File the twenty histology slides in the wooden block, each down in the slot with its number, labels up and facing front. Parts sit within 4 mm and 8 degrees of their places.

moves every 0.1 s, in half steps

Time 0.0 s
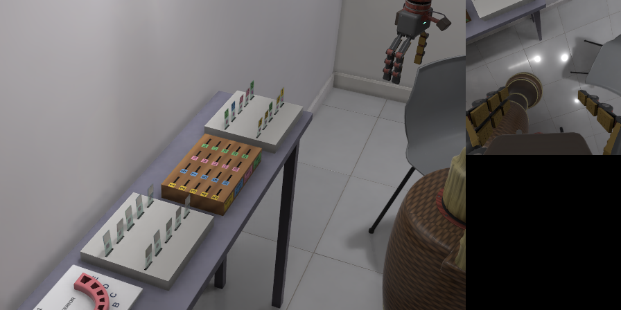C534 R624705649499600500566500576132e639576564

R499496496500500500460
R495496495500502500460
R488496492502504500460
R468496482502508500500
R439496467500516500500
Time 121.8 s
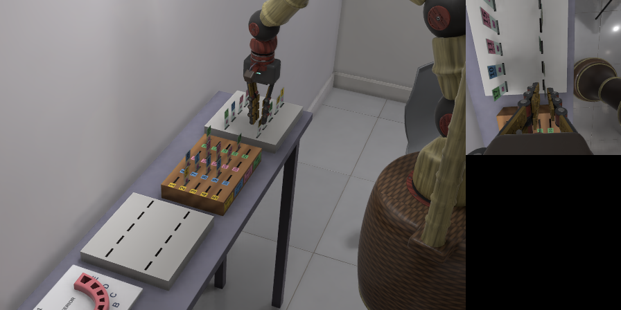C534 R528745653500600500591500459014e582602599

hold
hold
hold
hold
hold
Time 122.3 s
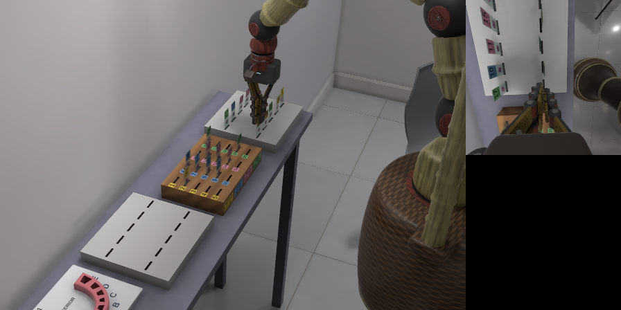C534 R528745653500600500591500459000e582602599

hold
hold
hold
R502488500
R502476500
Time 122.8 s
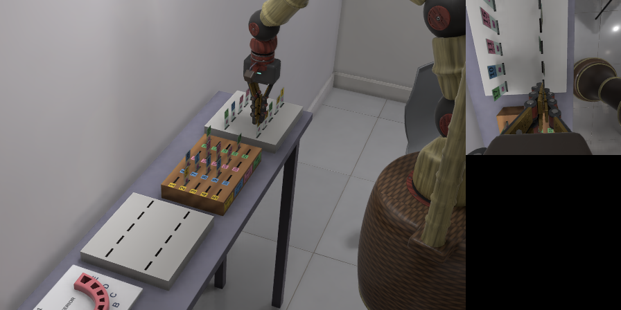C534 R528744653500600500591500459000e582602599

R502448500
R504426499
R504410499
R502412498
R495426487
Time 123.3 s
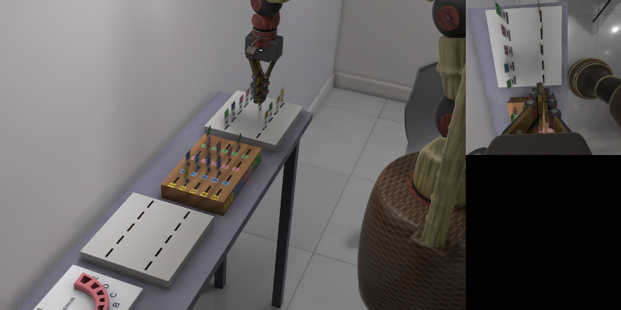C534 R528725653500600500591501459000e588593593

R488446470
R478470439
R466486409
R461496389
R457496382498498500500
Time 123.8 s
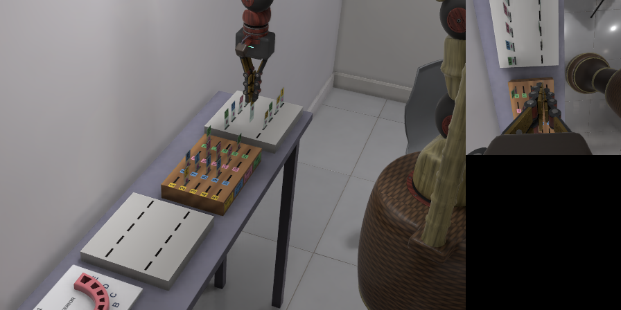C534 R522718638500600501591500459000e589588582

R459496380498498500500
R457496382
R457498382
R457498382
R460498383
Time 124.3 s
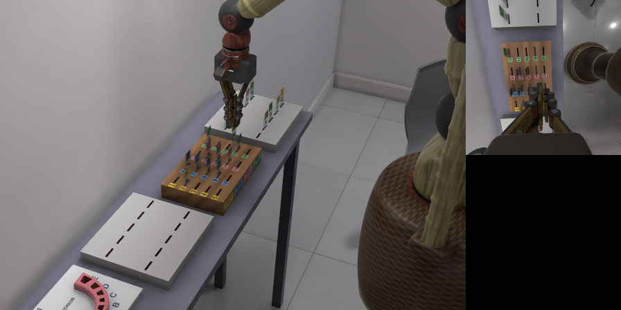C534 R509718602501600501592500460000e586586568

R461500389498498502500
R469510412
R481522441
R491538471
R498552490
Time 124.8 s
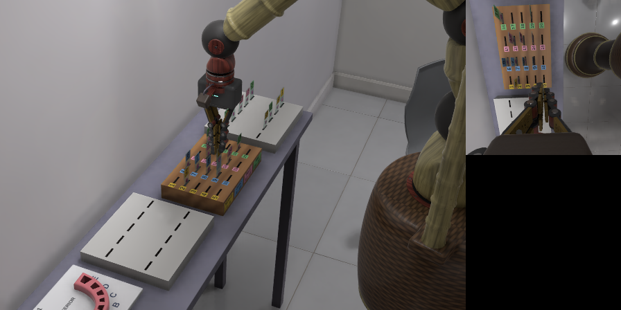C534 R501723581500600501592500461000e580588561

R502552500
R504544499
R504526499
R504512499
hold
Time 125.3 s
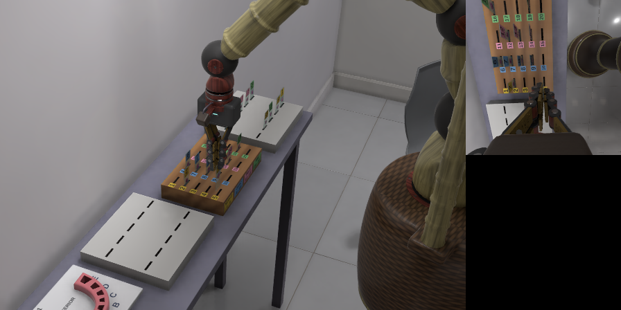C534 R501734581500600500592500461000e575592562

hold
hold
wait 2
R504500499
R506506499
R506508499
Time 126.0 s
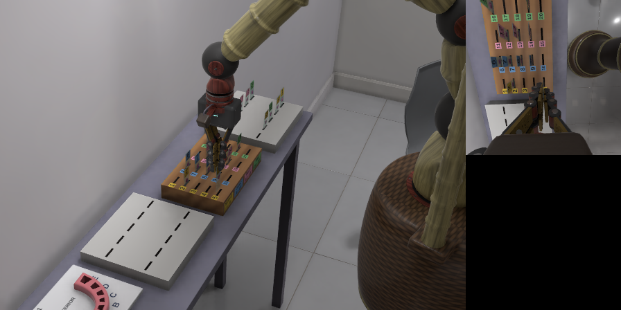C534 R501735581500600500592500461000e575593563

R504508499
R504506499
R504506499
R504506499
R502508500
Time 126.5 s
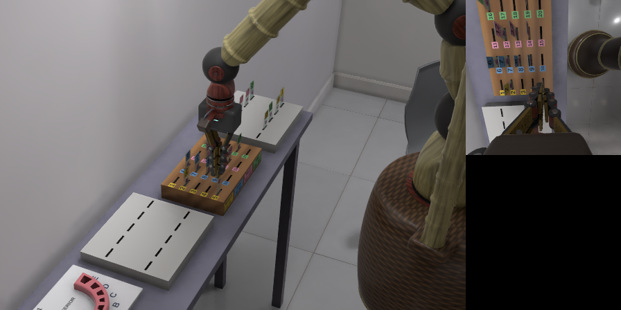C534 R501738581500600500592500461000e573594563

R502508502
R502506502
R504506499
R504506499
R504508499
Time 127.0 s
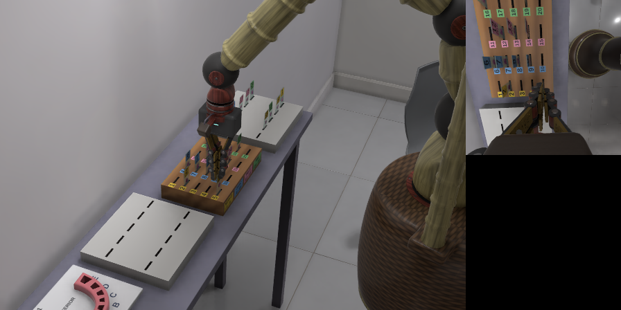C534 R501741581500600500592500461000e572595563

R502506500
R502506502
R502506502
R502506500
R502504500
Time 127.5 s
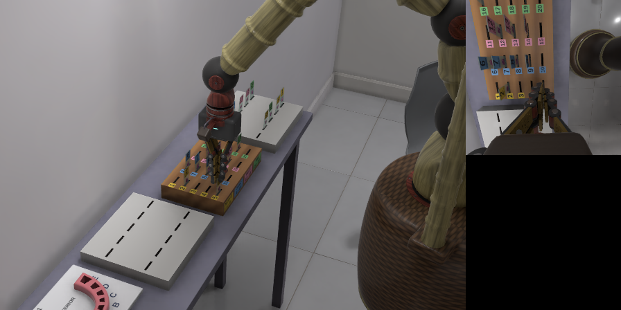C534 R501744581500600500592500461000e570597564

hold
hold
R504498499500500500510
hold
hold
hold
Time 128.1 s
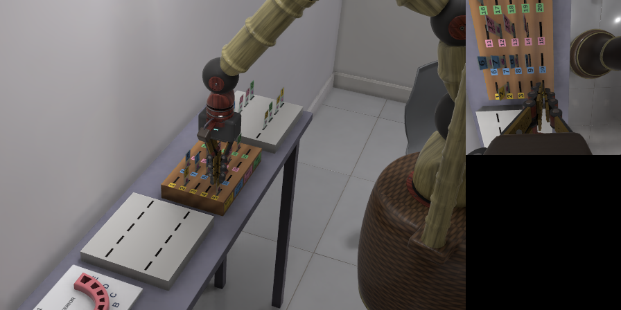C534 R501744581500600500592500461007e570597564

hold
hold
hold
hold
R502492502
R502482502
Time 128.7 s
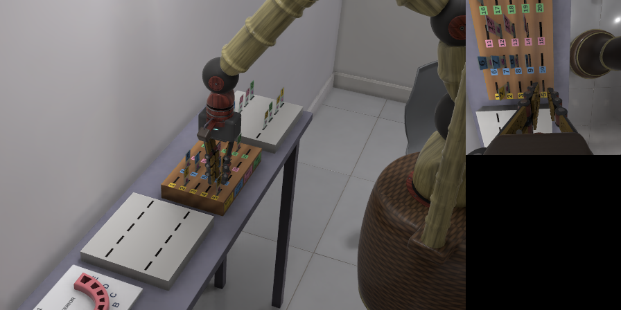C534 R501744581500600500592500461016e570597564

R502466502
R505448505
R512448520
R521466547
R533486575
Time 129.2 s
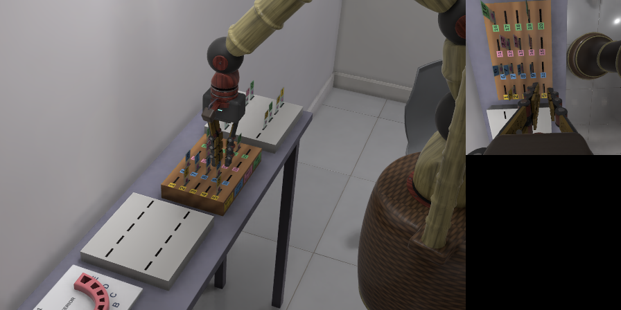C534 R504734588500600500592500461016e576592565

R539494600
R544496612500502500500
R546498615500502500500
R548498615
R549496617
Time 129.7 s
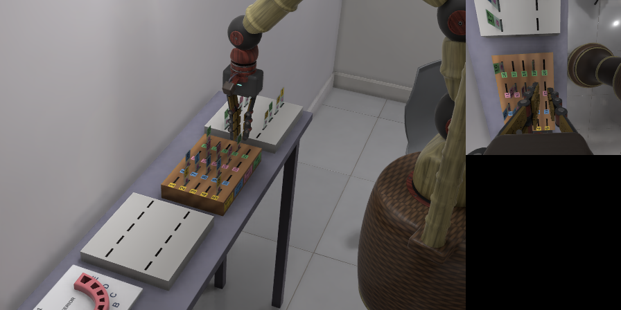C534 R516734619500600499592500460016e581592578

R549496617
R547498617
R547500617
R547502619502502500500
R545508611
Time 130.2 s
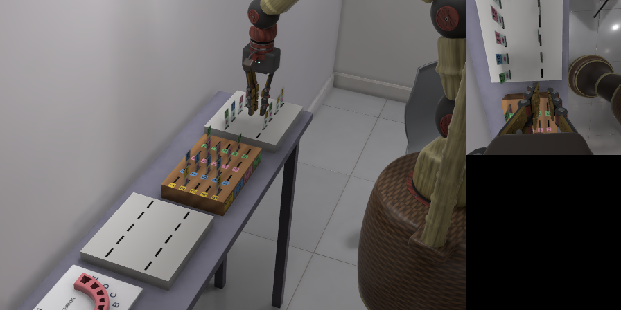C534 R528734651499600499591500459016e585596593

R541514598
R530514572
R518510541
R509504517
hold
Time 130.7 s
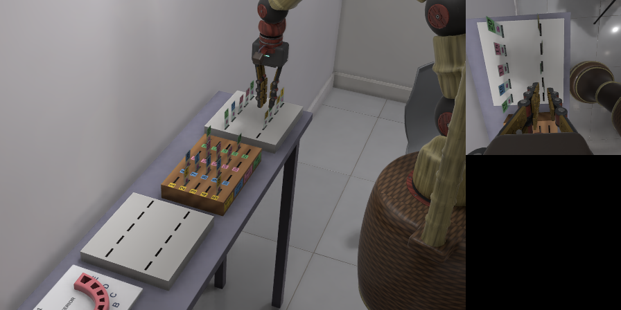C534 R534738664500600499591500459016e586601603

hold
hold
hold
hold
R500506500
R500514500
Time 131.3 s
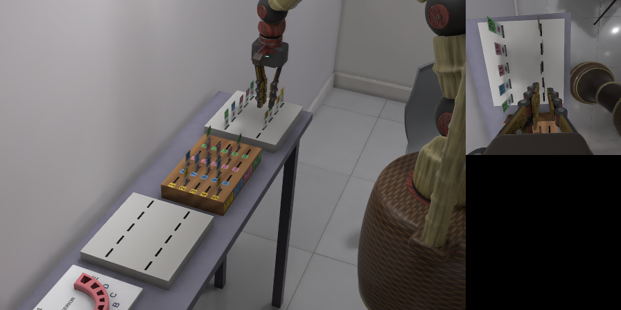C534 R533738664500600500591500459016e586601603

R500524498
R500526498
R502522498
R502512500
hold
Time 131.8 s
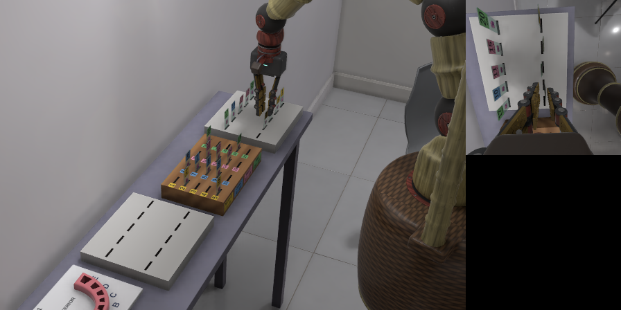C534 R533745664500600500591500459016e584605605

hold
hold
hold
R502498500500500500484
hold
hold
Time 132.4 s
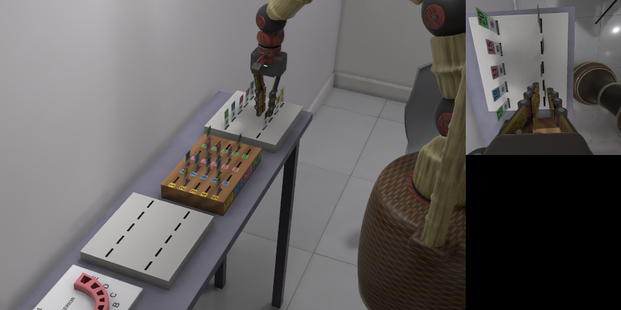C534 R533745665500600500591500459016e584605605

hold
hold
hold
hold
hold
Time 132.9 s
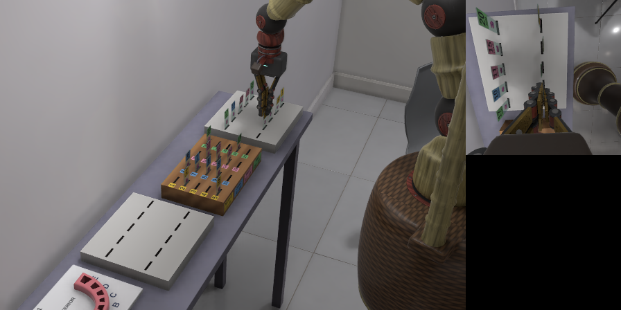C534 R533745665500600500591500459001e584605605

hold
hold
hold
hold
R502496498
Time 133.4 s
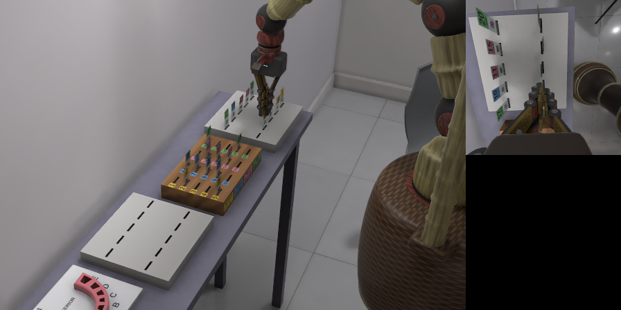C534 R533745665500600500591500459000e584605605

R502488498
R502476498
R502448500
R502426500
R502410500
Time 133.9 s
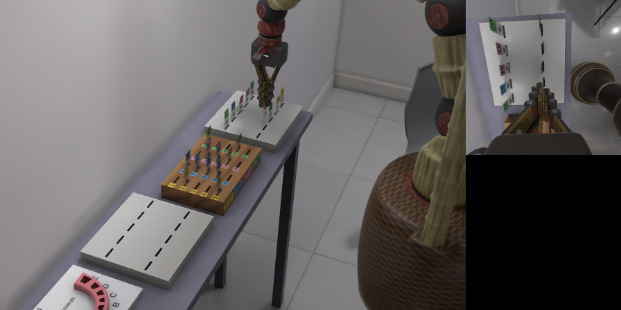C534 R533737665499600500591501459000e587600602

R501412496
R493424487
R485446472500500498500
R468470447
R454488419
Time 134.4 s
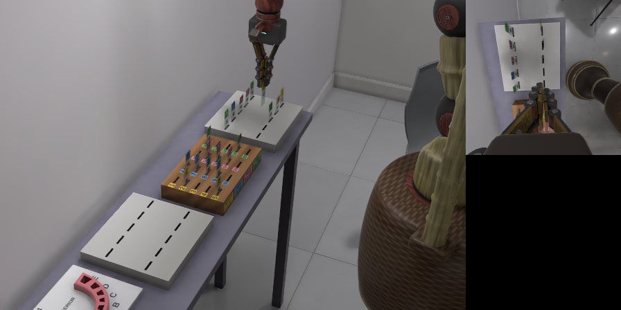C534 R531719660500600500591500459000e590592594

R445496403
R441496395
R441496393
R441498393
R439498393498498502500
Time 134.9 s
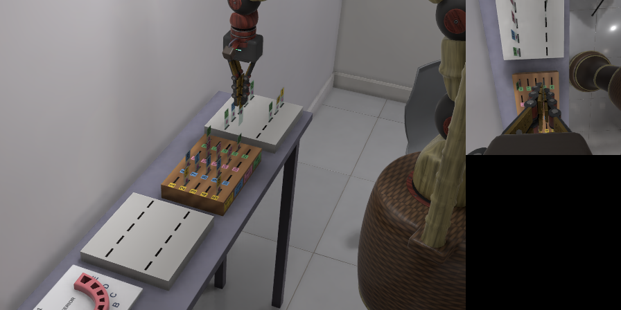C534 R513718630501600501591500459000e584590581

R441498395
R441498395
R441498395
R441498395
R442500399
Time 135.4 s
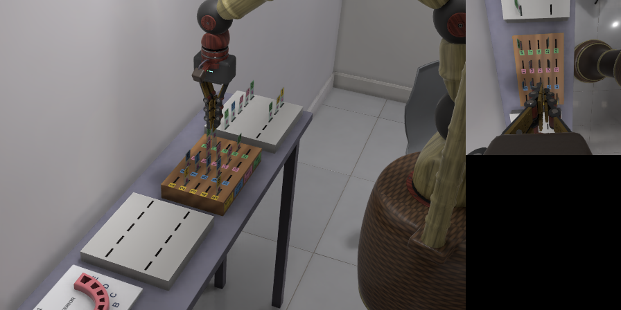C534 R498718604501600501592500460000e577590569

R454510417
R468524439
R483540466
R495554487
R502556500
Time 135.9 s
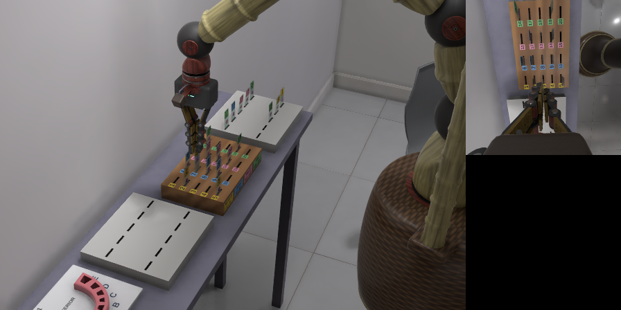C534 R487725587501600500592500460000e569595565

R502548502
R502528500
R504514499
hold
R504498501500498500500
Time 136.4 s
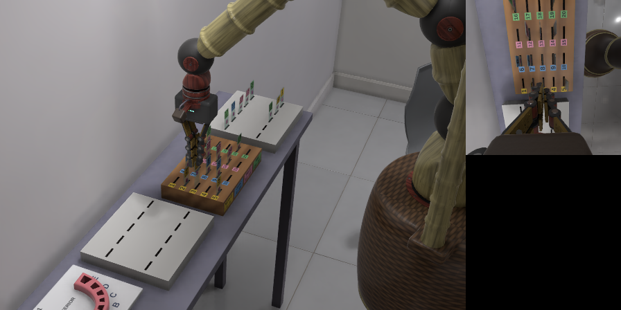C534 R487735587500600500592500460000e566599566

hold
hold
hold
R504498499
R504500499
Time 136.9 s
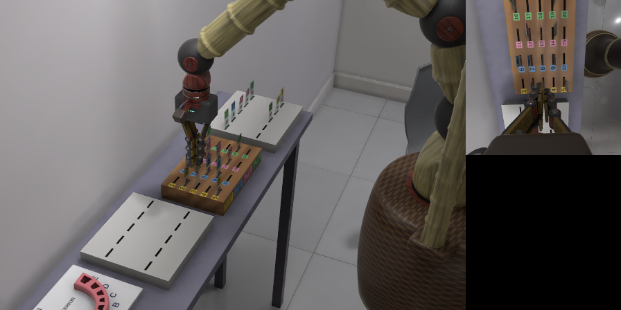C534 R487736587500600500592500461000e566599566

R502504500
R502506502
R502508502
R504508499
R504506499
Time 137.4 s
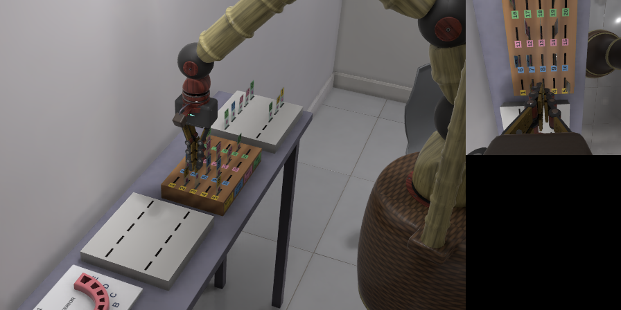C534 R487739587500600500592500461000e564600566

R504506499
R502508500
R502508502
R502508502
R504506499
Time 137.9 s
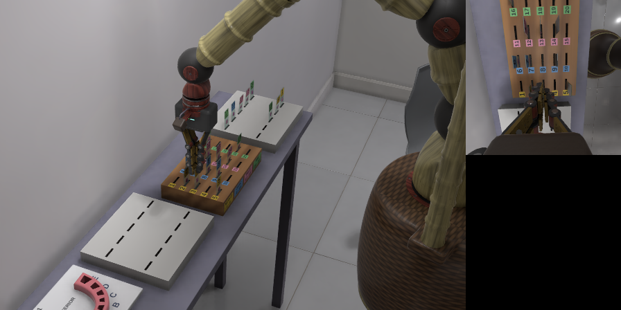C534 R487741587500600500592500461000e563602567

R504506499
R504506499
R502506500
R502504500
hold
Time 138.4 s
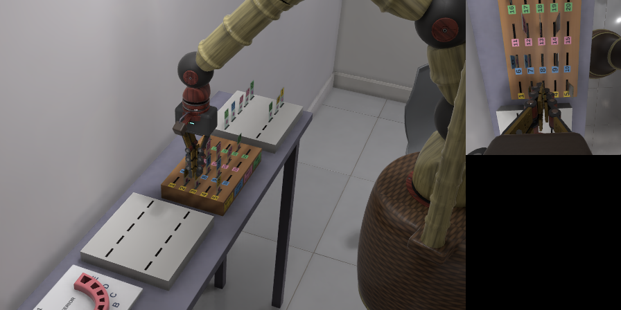C534 R487744587500600500592500461000e562603567

hold
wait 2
R504496501498500500510
hold
R502496500
hold
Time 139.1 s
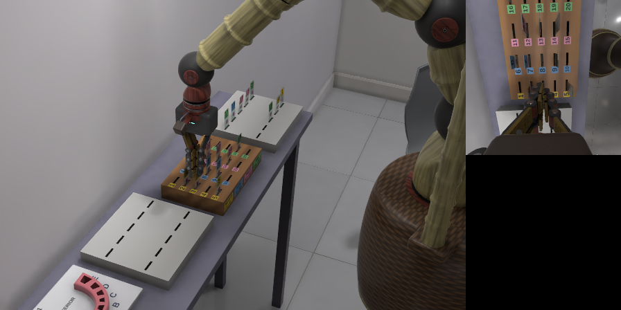C534 R487744587500600500592499461000e562603567

hold
hold
hold
hold
hold
R504488501
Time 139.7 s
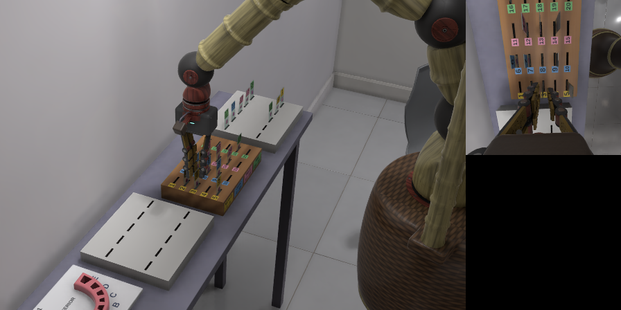C534 R487744587500600499592499461016e562603567

R504476501
R505456503
R508446509
R520456531
R535476556
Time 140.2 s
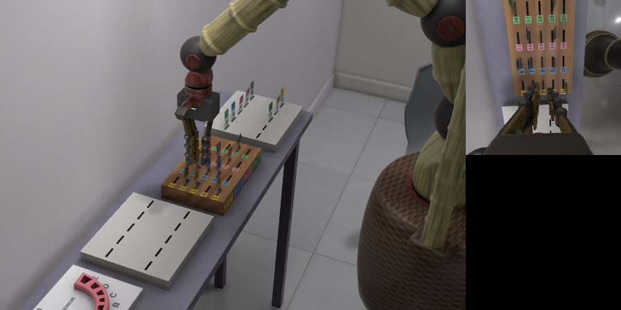C534 R489734590500600500592500461016e567598567

R548492582
R557496599
R562496604502502500500
R565496606
R565496606
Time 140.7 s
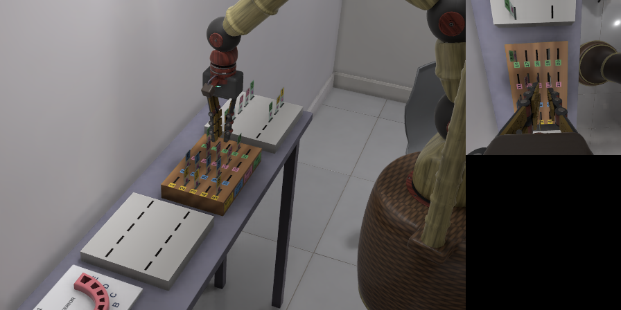C534 R504734616500600499592500460016e575596579

R565496608
R563498608
R563498608
R563498608
R565498608502502500500
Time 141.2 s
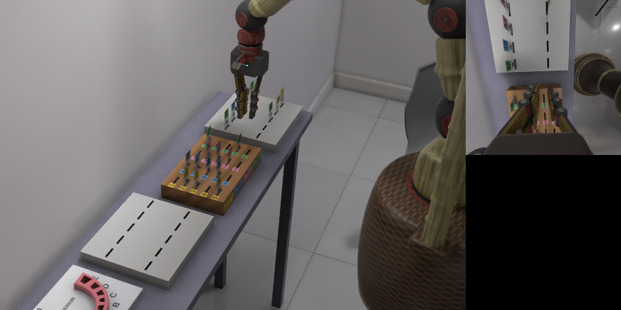C534 R521734645500600499592500460016e582597592

R565500606
R562502604
R557512595
R548516581
R532514551
